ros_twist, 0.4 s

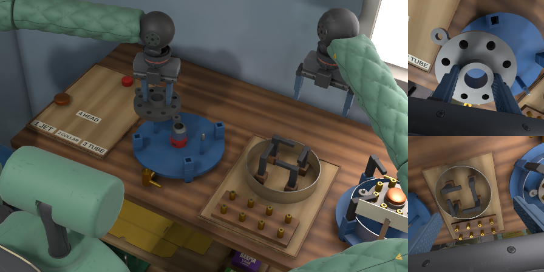R 678 -298 257, 0 0 -100, 0 -100 0, 110. L 594 107 159, 0 0 -100, 30 -95 0, 49. Camera -453 -546 1188, 65 32 -69, 47 -88 4

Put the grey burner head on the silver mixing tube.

right_twist: {linear: {x: 0.000, y: -0.002, z: -0.001}, angular: {x: 0.00, y: 0.00, z: 0.00}}
right_gripper: {position: 0.110}
left_twist: {linear: {x: -0.002, y: -0.145, z: -0.023}, angular: {x: 0.01, y: 0.00, z: 0.52}}
left_gripper: {position: 0.039}
